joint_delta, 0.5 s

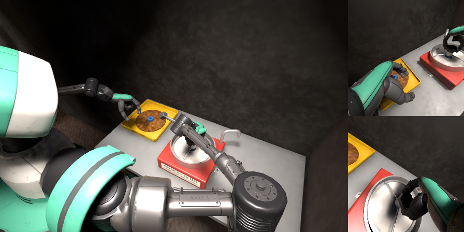R joints 95 68 -107 127 44 -67 81, 452 -219 154, 1 1 -100, 99 -15 1, 36, tips 7 21 124, 25 70 125, 8 75 126, -10 43 56, -22 42 51. L joints 55 63 -58 129 61 -57 58, 418 82 205, -11 -40 -91, -97 25 0, 51, tips 15 -14 125, 23 -80 126, 7 -80 125, -10 -40 66, -21 -39 60. Torso joints 324. Base. Camera -40 -416 804, 63 37 -69, 48 -87 -2

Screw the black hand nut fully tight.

R493474509496492434578485t519530491i497489497m498480493r500500500l501499501 L501498500499499498501501t500500500i500500500m500500500r500500500l500500500 B500500500
